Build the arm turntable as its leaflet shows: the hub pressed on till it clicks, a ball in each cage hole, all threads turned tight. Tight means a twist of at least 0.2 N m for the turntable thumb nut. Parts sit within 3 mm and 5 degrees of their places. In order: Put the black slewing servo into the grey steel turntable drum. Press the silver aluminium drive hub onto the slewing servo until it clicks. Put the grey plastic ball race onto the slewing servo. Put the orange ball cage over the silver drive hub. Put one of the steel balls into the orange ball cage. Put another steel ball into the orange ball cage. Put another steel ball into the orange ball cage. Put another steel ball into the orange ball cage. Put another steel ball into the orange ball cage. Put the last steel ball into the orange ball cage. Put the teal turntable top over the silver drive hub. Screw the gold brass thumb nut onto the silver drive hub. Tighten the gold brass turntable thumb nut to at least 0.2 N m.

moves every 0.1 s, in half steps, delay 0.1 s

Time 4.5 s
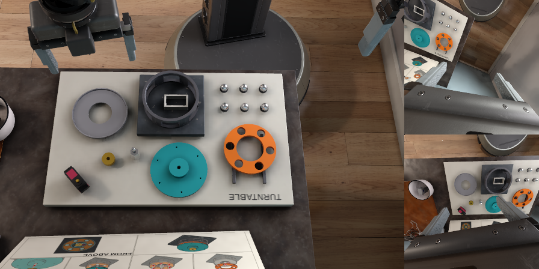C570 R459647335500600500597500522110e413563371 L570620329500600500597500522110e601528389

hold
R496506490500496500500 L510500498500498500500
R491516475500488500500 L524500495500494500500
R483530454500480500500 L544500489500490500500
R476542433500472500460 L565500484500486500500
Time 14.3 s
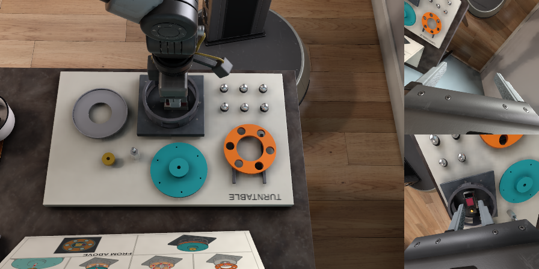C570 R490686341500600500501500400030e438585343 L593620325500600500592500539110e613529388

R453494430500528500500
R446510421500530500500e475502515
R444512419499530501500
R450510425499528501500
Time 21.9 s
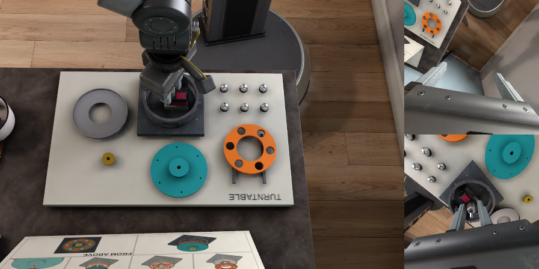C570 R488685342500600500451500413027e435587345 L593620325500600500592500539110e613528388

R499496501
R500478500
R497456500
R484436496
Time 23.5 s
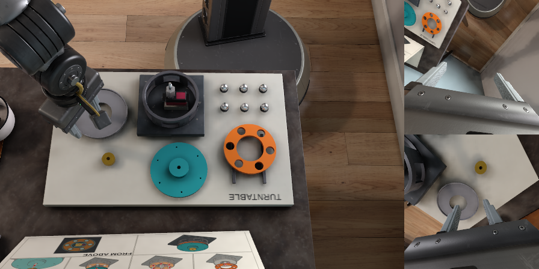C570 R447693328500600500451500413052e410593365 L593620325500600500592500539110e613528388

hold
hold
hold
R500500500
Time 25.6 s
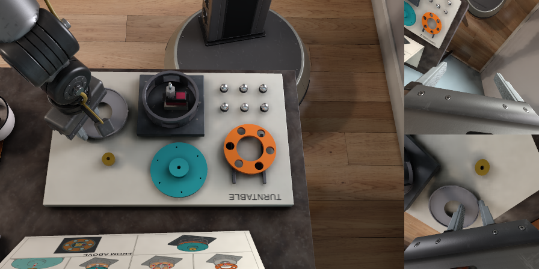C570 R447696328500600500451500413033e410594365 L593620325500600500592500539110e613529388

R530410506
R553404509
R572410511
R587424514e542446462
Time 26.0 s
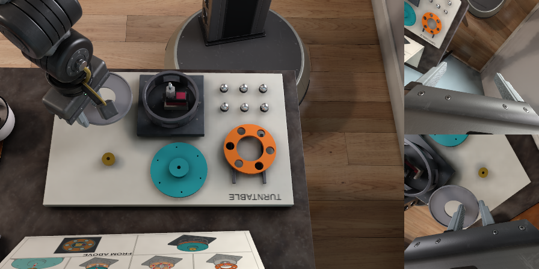C570 R453680329500600499451499413033e410589365 L593620325500600500592500539110e613529388

R594434515e557436455
R594448515e560444455
R585466515
R568494513
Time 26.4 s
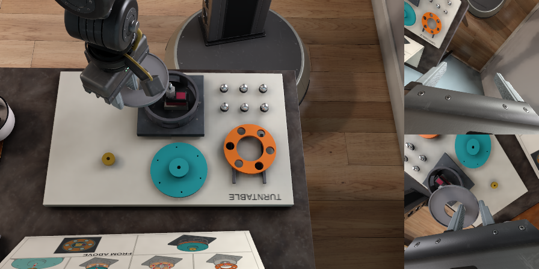C570 R472667331499600499451499413033e421577357 L593620325500600500592500539110e613528388

R548522507
R530542504
R516554501
R506556503
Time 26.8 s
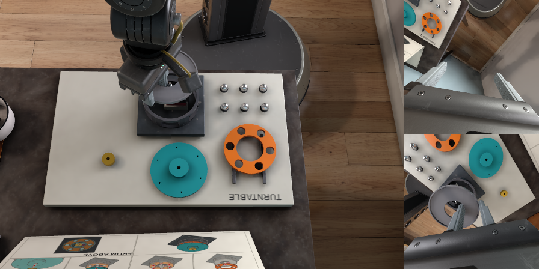C570 R483671333499600500451500413033e430580349 L593620325500600500592500539110e613528388

R501554501
R500548500
R500540500
R500522500
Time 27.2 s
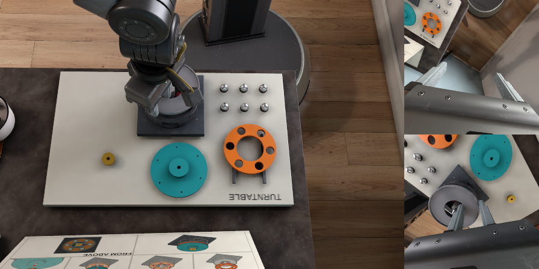C570 R483682333500600500451500413033e431586347 L593620325500600500592500539110e613528388

hold
hold
hold
R500500500
hold
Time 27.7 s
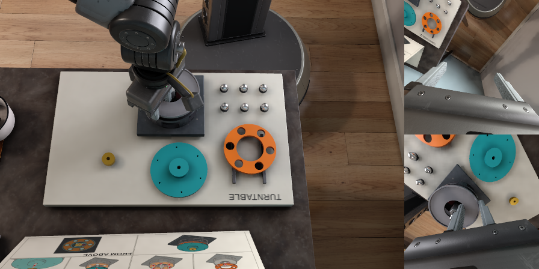C570 R483684333500600500451500413033e431587347 L593620325500600500592500539110e613528388

R499506501
R499512501
R499516501
R499516501
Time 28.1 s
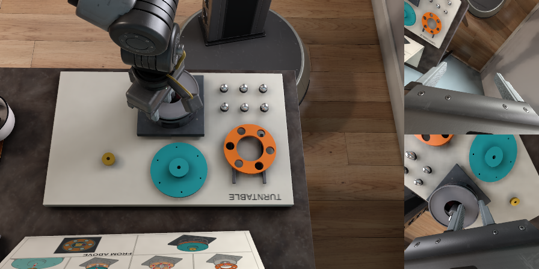C570 R483686333500600500451500413033e431589347 L593620325500600500592500539110e613528388

R500510500
R500504500
hold
hold
R500502500500500500510
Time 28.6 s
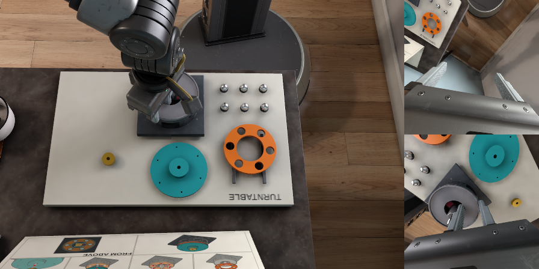C570 R483687333500600500451500413033e431589347 L593620325500600500592500539110e613528388

R500502500500500500505
hold
hold
hold
hold
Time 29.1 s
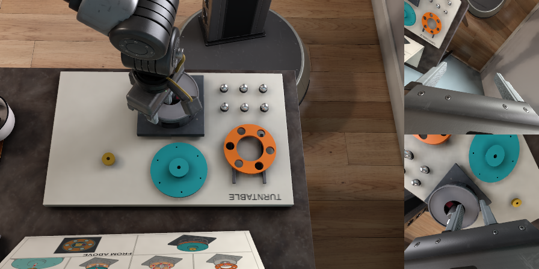C570 R483687333500600500451500413038e431589347 L593620325500600500592500539110e613528388

R500498500
R500480500
R500456500
R508428497500498500500
R522418494500494500500
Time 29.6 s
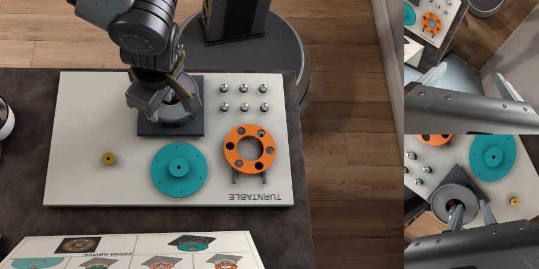C570 R483681333500600500451500413038e431585348 L593620325500600500592500539110e613528388

R555454483500484500500
R586506474500476500540
R601542467501472501540
R602550465500472500540e609524452
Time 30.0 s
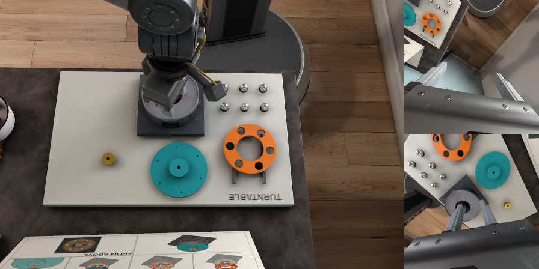C570 R496675329500600500462500407042e445583340 L593619325500600500592500539110e613528388

R600550468500472500540
R598550469497472500540
R595550469499474499532
R586548471499476499500
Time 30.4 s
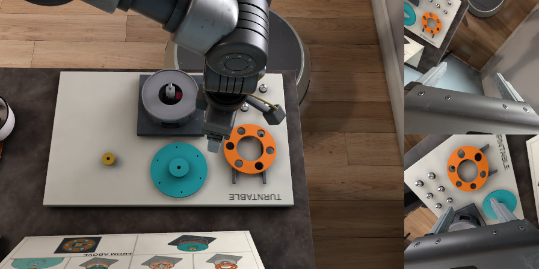C570 R517686322499600500482500402099e467589333 L593620325500600500592500539110e613528388

R563542477499482499500
R535532486499490499500
R513518495
R503506500
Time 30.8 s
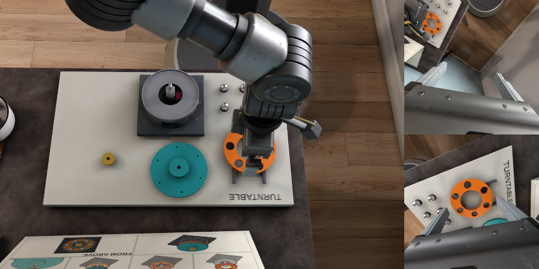C570 R528694318500600500493500400110e477595332 L593620325500600500592500539110e613528388

hold
hold
hold
R500506500
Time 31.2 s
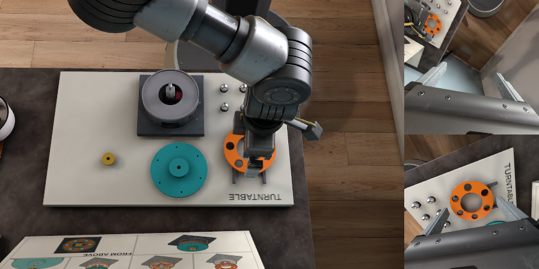C570 R528694318500600500493500400110e477595332 L593620325500600500592500539110e613528388

R500514500
R500518500
R500516500499500501500
R500510500
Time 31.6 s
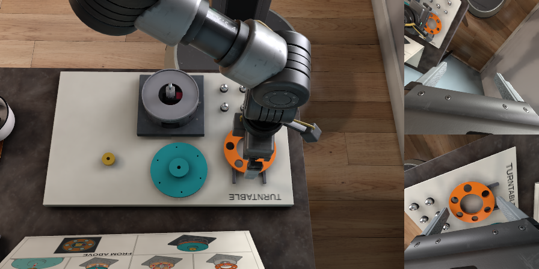C570 R528697318500600500493500400110e477597332 L593620325500600500592500539110e613528388

hold
hold
R501498501500500500460
R501500501500500500460
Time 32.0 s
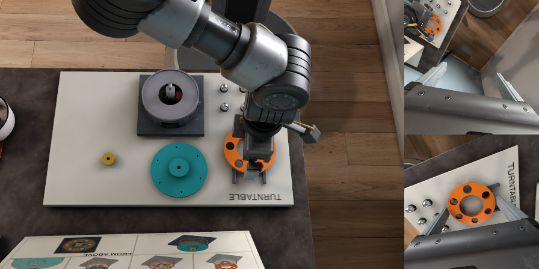C570 R528698318500600499492499400110e478597332 L593620325500600500592500539110e613528388

R500500500500500500460
R500500500500500500490
R500496500500500500490
R500482500500500500490
R500462500
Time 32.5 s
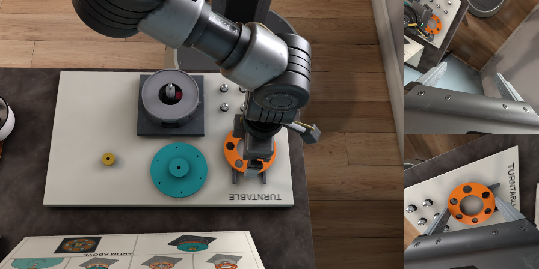C570 R528697318500600499492499400103e477596332 L593620325500600500592500539110e613528388

R499434501
R492416506
R468418519501498501500
R444432532501494501500e438442513
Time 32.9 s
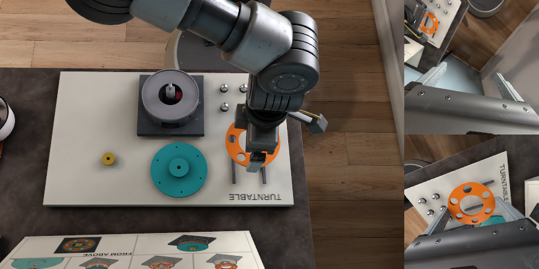C570 R527683319500600499493499400103e472586333 L593620325500600500592500539110e613528388

R423450543501494499500
R413464550503494500500
R411472553501492501500
R412474552501492501500
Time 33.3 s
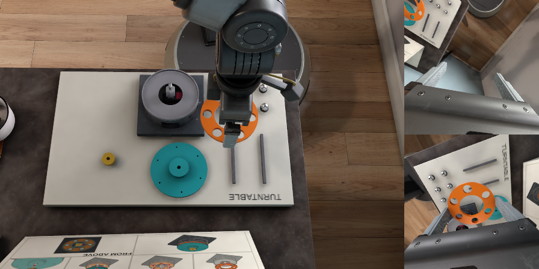C570 R513674327500600499496499400103e459580336 L593620325500600500592500539110e613529388

R412476552501494501500
R415482549501494501500
R429502540500494500500
R450526529
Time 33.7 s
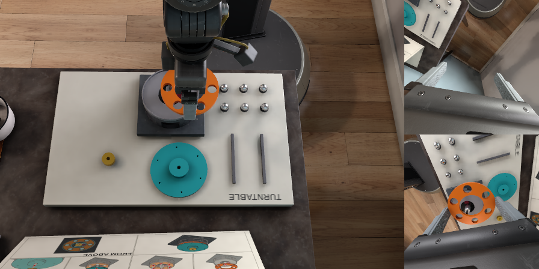C570 R493669339500600499502499400103e436578345 L593620325500600500592500539110e613528388

R472546518501498501500
R487556507
R497552500e501530493
R500540500e503522494
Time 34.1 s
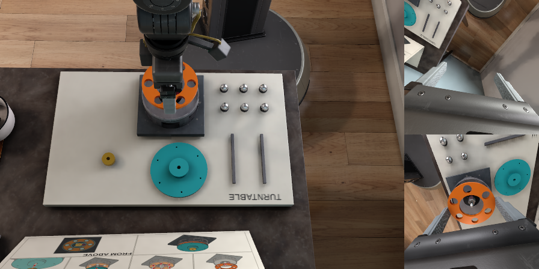C570 R488677342499600500504500400103e434583346 L593620325500600500592500539110e613528388

R501522501e504510496
hold
R500498500
hold
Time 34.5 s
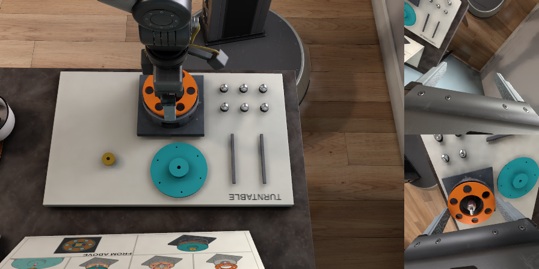C570 R488683342499600500504500400103e435586345 L593620325500600500592500539110e613528388

hold
R500504500
R501510501
R501512501
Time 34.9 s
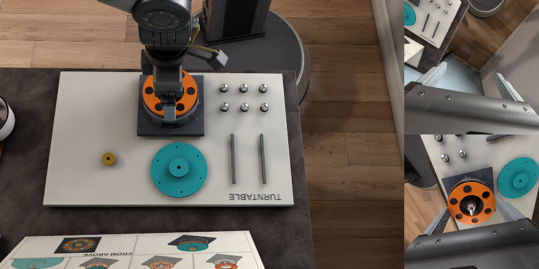C570 R488684342499600500504500400103e435587345 L593620325500600500592500539110e613528388

R500512500
hold
hold
hold
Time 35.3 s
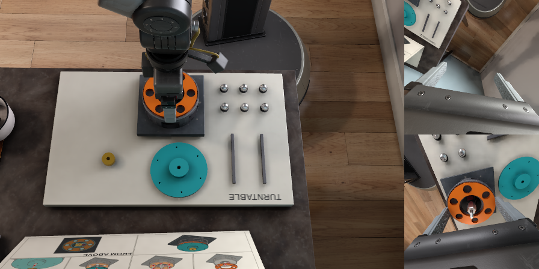C570 R488685342499600499504499400103e435588345 L593620325500600500592500539110e613528388

R500500500500500500510
hold
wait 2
R501488501
R501470501
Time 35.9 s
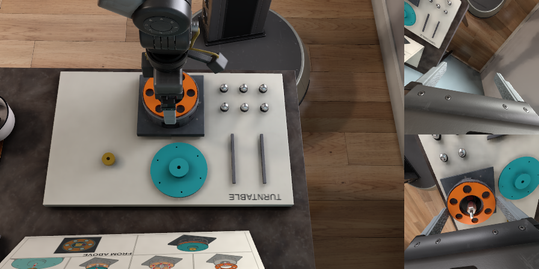C570 R488685342499600500504500400110e435587345 L593620325500600500592500539110e613528388

R506444500
R513420501
R535438501500500500460
R566496500500500500460
